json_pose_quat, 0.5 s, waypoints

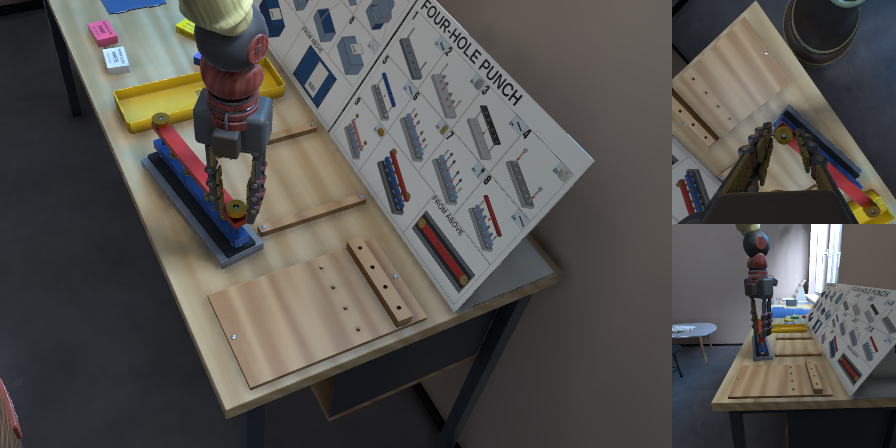R 551 219 113, 0 0 -100, -77 63 0, 37. Camera 264 -408 869, 39 52 -76, 85 -51 9
{"arm": {"position": [0.551, 0.219, 0.113], "rotation": [0.000, 0.428, -0.904, 0.000], "gripper": 0.037}}

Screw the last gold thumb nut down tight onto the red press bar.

{"arm": {"position": [0.551, 0.219, 0.112], "rotation": [-0.001, 0.815, -0.579, 0.000]}}
